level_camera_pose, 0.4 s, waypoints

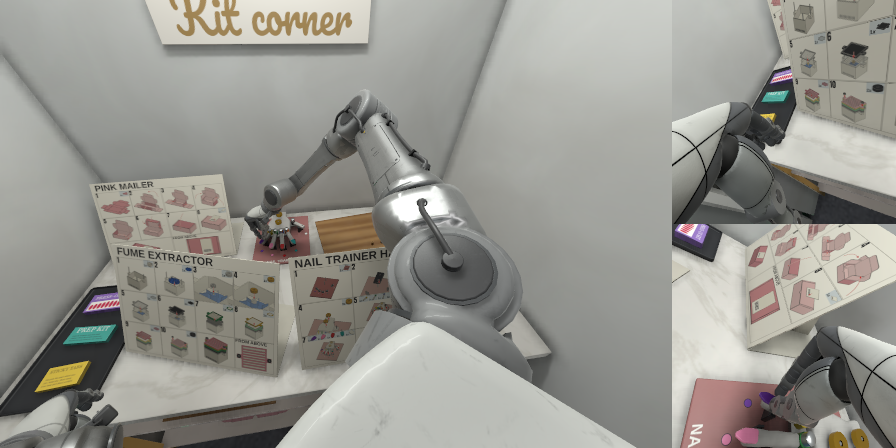R -277 588 597, 0 100 0, -93 0 37, 0, tips 17 42 134, 18 59 136, 7 47 80, -11 44 71. L -411 527 58, 0 100 0, 80 0 -61, 104, tips 9 10 133, 25 -112 135, 6 -113 135, -11 -113 131. Base. Head -53 41. Camera 660, 0 66 75, 100 0 0
R431647399500600500407500537000t500500500i500500500m500500500r500500500 L397632265500600500580500439104t500500500i500500500m500500500r500500500 B500500500 E500500

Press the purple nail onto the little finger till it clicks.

R431648399500600500407500537000t501509498i502490497m500500498r500500498 E501500
